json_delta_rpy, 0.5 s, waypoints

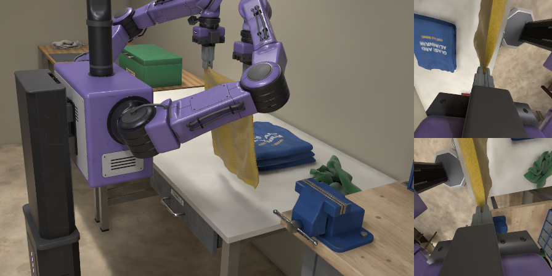R 443 -113 1199, 0 0 -100, 100 -1 0, 4. L 446 135 1202, 0 0 -100, -100 2 0, 4. Base. Camera -309 -1176 1546, 47 80 -37, 87 -49 5

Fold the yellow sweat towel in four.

{"right": {"position": {"x": 1.5, "y": 0.1, "z": -0.5}, "grip": 0.06}, "left": {"position": {"x": 1.5, "y": 0.4, "z": -0.6}, "rotation": {"roll": 0.0, "pitch": 0.0, "yaw": -0.1}, "grip": 0.00}, "base": {"forward": -21.7, "left": 0.0, "turn_left": 0.2}}
